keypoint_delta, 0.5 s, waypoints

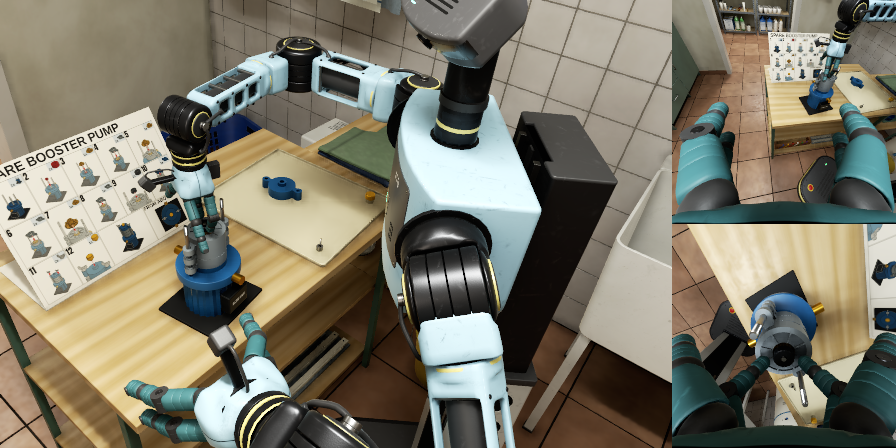R -217 664 817, 0 100 1, -54 -1 84, 112, tips 18 -92 116, 19 93 115, -19 24 131, -19 -24 131. L -104 487 356, -56 43 71, 76 -8 65, 112, tips 19 66 131, 19 -66 131, -19 -66 131, -19 66 131. Base. Camera 1670, 5 62 78, 100 -8 0

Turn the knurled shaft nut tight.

R520503493556499648445502352t500500500i500500500m500500500r500500500 L500500500501500500501499500 B500500500
